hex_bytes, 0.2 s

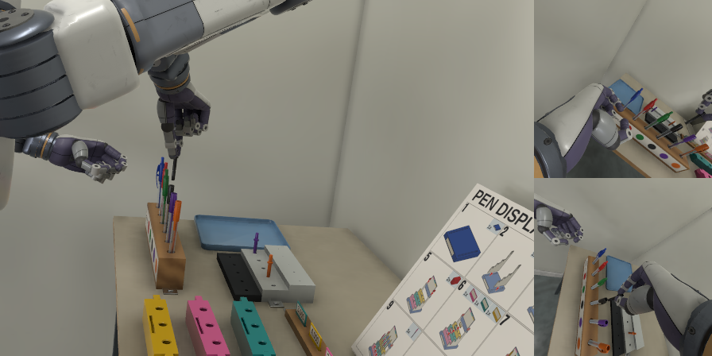R -129 256 1189, 8 100 3, 26 -5 97, 0, tips 16 38 124, 16 55 125, 7 44 68, -10 41 61, -22 40 55. L -255 346 1323, 77 34 -54, -58 0 -82, 7, tips 18 -31 106, 18 -63 108, 6 -44 74, -10 -41 66, -22 -39 60. Camera 1245, 3 23 97, 99 -13 0

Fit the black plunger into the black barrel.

8107F88347B3821806FFF800800800800800800800800800800800800800800800800800800800800800ECC800800800800800800800800800800800800800800800
